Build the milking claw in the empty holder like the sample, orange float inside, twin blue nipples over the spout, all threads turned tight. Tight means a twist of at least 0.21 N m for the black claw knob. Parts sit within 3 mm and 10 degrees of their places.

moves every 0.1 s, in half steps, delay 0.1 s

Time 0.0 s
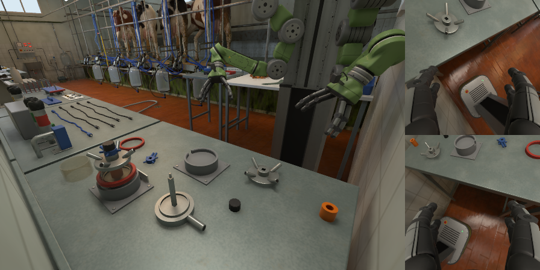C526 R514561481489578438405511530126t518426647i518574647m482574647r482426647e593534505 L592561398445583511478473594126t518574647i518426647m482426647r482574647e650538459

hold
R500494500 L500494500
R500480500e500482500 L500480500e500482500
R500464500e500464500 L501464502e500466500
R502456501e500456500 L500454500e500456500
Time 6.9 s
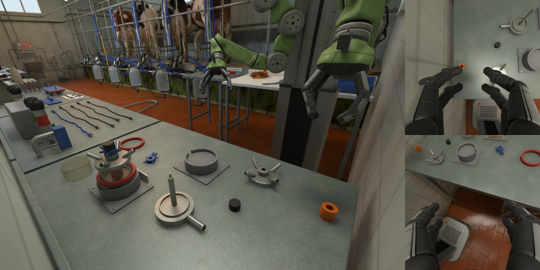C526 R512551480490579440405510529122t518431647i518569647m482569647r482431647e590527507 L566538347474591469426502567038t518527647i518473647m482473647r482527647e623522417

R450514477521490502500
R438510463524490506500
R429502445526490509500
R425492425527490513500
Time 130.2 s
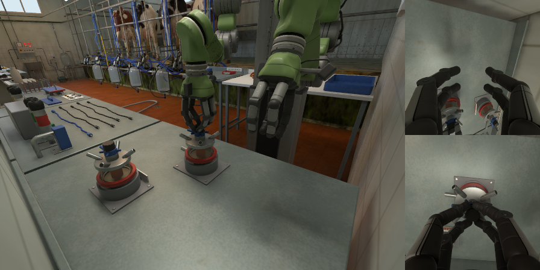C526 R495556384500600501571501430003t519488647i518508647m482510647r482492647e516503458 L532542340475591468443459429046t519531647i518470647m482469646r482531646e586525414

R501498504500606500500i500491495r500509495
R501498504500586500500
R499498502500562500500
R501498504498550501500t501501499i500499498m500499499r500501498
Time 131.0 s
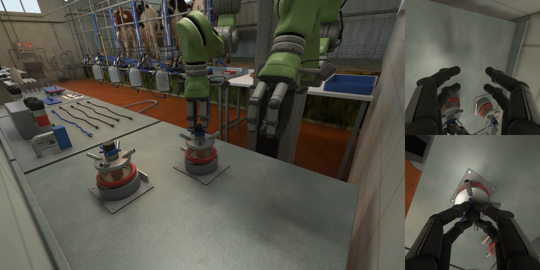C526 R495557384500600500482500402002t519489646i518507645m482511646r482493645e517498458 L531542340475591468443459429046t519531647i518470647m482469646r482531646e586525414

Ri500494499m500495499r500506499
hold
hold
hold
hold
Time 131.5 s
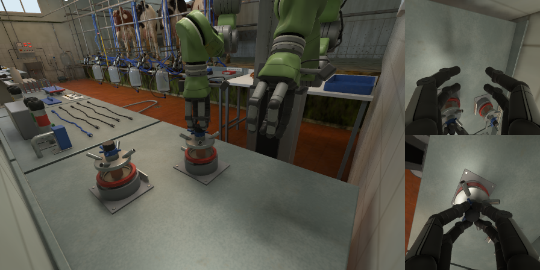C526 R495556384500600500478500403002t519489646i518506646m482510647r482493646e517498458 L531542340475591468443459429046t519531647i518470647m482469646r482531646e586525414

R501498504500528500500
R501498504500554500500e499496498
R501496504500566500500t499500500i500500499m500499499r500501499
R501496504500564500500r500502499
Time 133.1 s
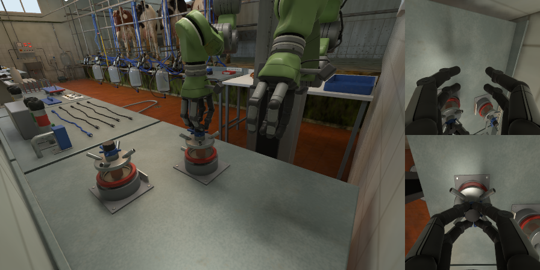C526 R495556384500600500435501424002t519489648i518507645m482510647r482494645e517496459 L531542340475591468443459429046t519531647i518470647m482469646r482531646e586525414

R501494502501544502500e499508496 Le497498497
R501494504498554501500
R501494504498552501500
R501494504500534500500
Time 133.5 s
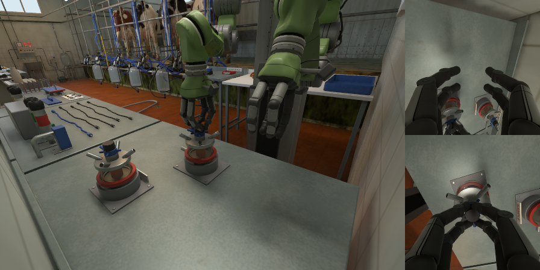C526 R495556384500600500414500449001t519489648i518506645m482510647r482494645e517497459 L531542340475591468443459429046t519531647i518470647m482469646r482531646e586525414

Rt500500498i500500501m500499500r500500501
Rt500500496m500498499
Rt500500495
R501494502500504500500m500495498
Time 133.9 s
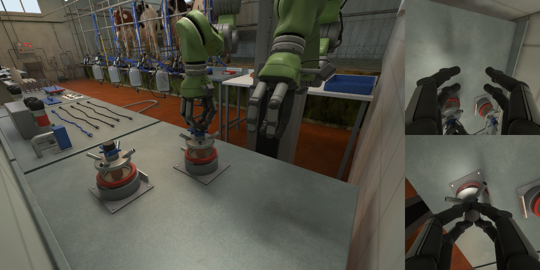C526 R495556384500600500411500454002t519488644i518506646m482511647r482494646e517496459 L531542340475591468443459429046t519531647i518470647m482469646r482531646e586525414

R501494502500522500500t499501500m500494497r500500498
R501494502500542500500t499502503m500493496e499502496 Le498498499
R501494504500552500500
R501494504501548502500t501501502m500500501r500501499
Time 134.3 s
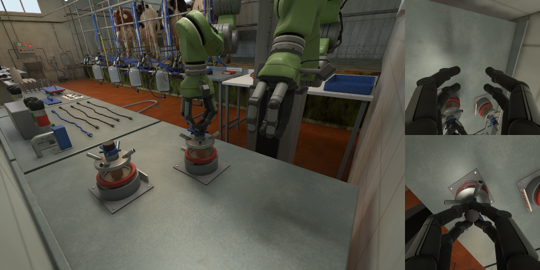C526 R495556384500600500402500480001t518488647i518505646m482510646r482493646e517497459 L531542340475591468443459429046t519531647i518470647m482469646r482531646e586525414

R501494504501532502500t501502501i500503499r500502499
Rt501503501i500505500m500500502r500503499
Rt500503500i500506499m500498500r500503499
Ri500505500m500496499
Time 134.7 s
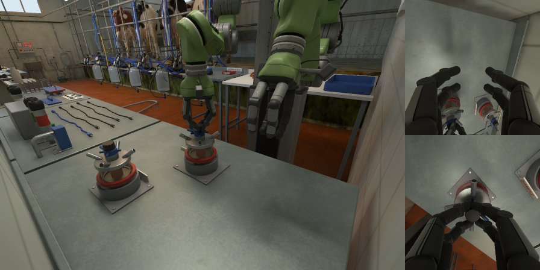C526 R495556384500600501401500488001t519490648i518507645m482512648r482495645e517496458 L532542340475591468443459429046t519531647i518470647m482469646r482531646e586525414

Rt499500498m500494497r500501499
Rt500486499i500507499m500507500r500492500
Rt500489497m500509500r500493499
Rt500486499i500507499m500509500r500493499
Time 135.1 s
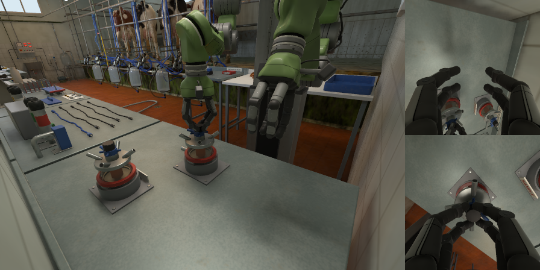C526 R495557384500600501401500488011t519481646i518508643m482516648r482495644e517496458 L531542340475591468443459429046t519531647i518470647m482469646r482531646e586525414

Rt500492501i500507499m500507501r500492500
Rt500496503i500508500m500501501r500489502
Rt500500502i500510501m500498501r500487503
Ri500508502m500497500r500484504
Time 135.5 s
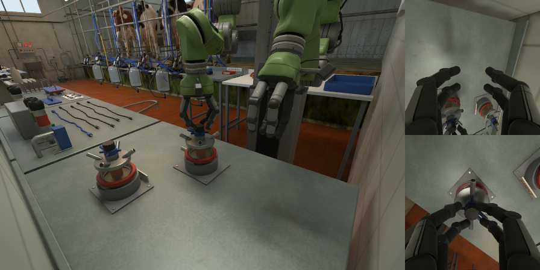C526 R495555384499600500401500489026t519474647i518517643m482521649r482484645e517495458 L532542340475591468443459429046t519531647i518470647m482469646r482531646e586525414

Rt500502500i500505503m500499499r500491502
Rt500502499i500501502r500499500
Rm500501498r500503499
Ri500499501m500502499r500503500
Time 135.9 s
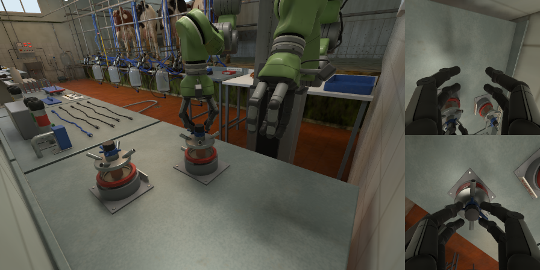C526 R495556384500600501401500489029t519477647i518521646m482520647r482477647e517495458 L531542340475591468443459429046t519531647i518470647m482469646r482531646e586525414

Ri500500501r500502500
hold
hold
hold
R501502502
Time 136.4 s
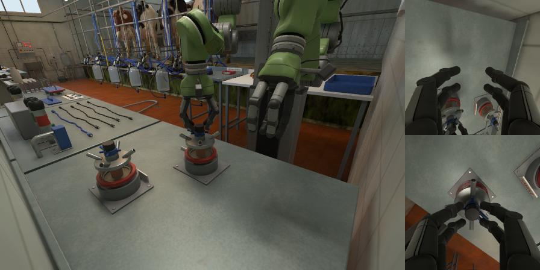C526 R495556384500600501401500489029t519477647i518521647m482521647r482478647e517495458 L532542340475591468443459429046t519531647i518470647m482469646r482531646e586525414

hold
hold
hold
R496476507495500504500t500496500i500506500m500506500r500494500 Le501488504
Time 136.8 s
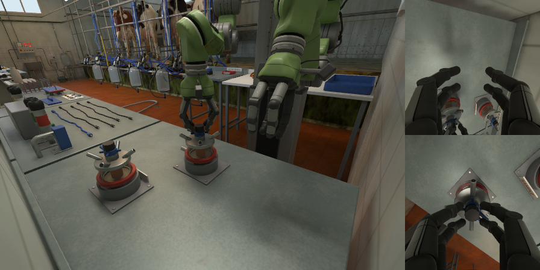C526 R495556384500600501401500489029t519477647i518521647m482521647r482478647e517496458 L532542340475591468443459429046t519531647i518470647m482469646r482531646e586525414

R487452514490500509500t500490500i500511500m500512500r500489500e505502524 Le503486503
R463440529485500513500t500486500i500516500m500516500r500485500e503510541
R439446548483500515500i500512500
R419454558484500517500
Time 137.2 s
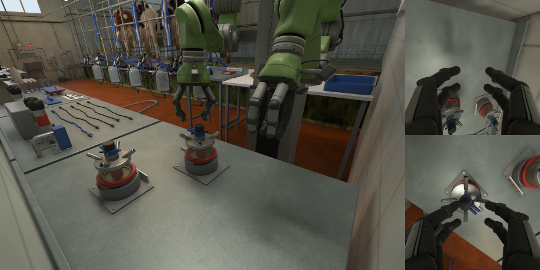C526 R487546389491599491401491490056t519464647i518535647m482536647r482465647e517497467 L532542340475591468443459429046t519531647i518470647m482469646r482531646e587523414

R412470562488500516500r500497500
R408482563489500513500
R405488562489500511500
R406494564489500513500
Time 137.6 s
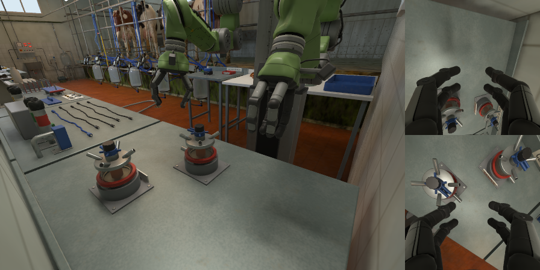C526 R468541401482597481402480491060t519462647i518538647m482538647r482462647e516500478 L531542340475591468443459429046t519531647i518470647m482469646r482531646e587523414

R408494565489502513500
R410494565491502513500
R413494562491500513500
R429496549493500510500
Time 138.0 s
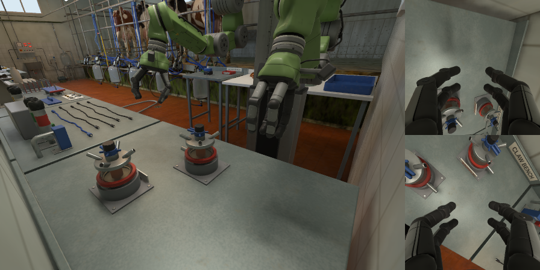C526 R448540414474593474404471493060t519462647i518538647m482538647r482462647e514504485 L531542340475591468443459429046t519531647i518470647m482469646r482531646e587523414

R448496537494500508500
R472496520
hold
hold
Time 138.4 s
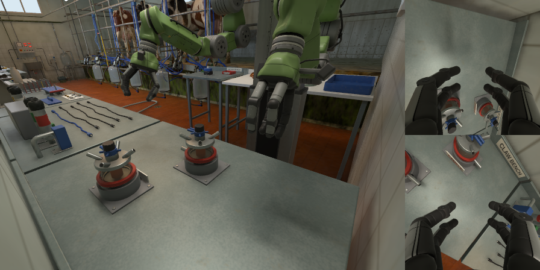C526 R441539419471591472405468494060t519462647i518538647m482538647r482462647e513505487 L531542340475591468443459429046t519531647i518470647m482469646r482531646e587523414

hold
hold
hold
hold
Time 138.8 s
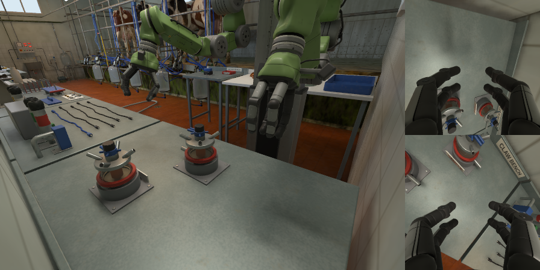C526 R441539419471591472405468494060t519462647i518538647m482538647r482462647e513505487 L531542340475591468443459429046t519531647i518470647m482469646r482531646e587523414

hold
hold
hold
hold
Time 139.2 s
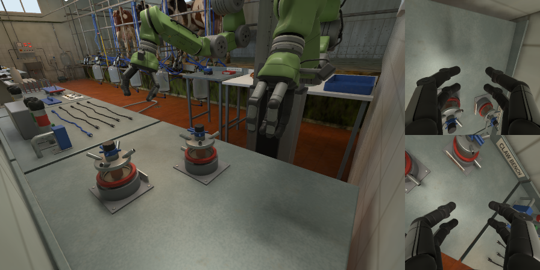C526 R441539419471591472405468494060t519462647i518538647m482538647r482462647e513505487 L531542340475591468443459429046t519531647i518470647m482469646r482531646e587523414

hold
hold
hold
hold
